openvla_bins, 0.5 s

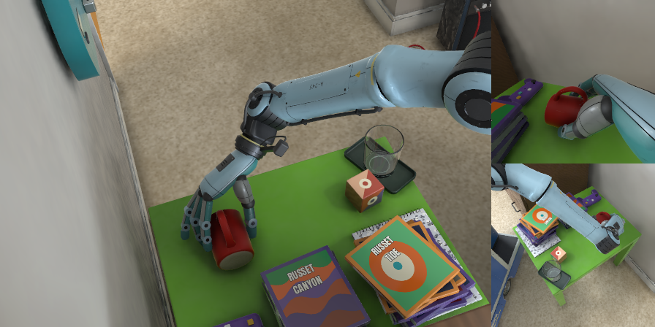R -28 137 1091, 15 93 32, -95 23 -20, 70, tips 22 20 151, 30 107 152, 1 108 155, -17 143 139, -36 129 118. Camera 1448, -8 -60 -80

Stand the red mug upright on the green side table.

125 103 96 153 107 129 123 128 128 128 128 128 128 128 128 128 128 128 128 128 128 128
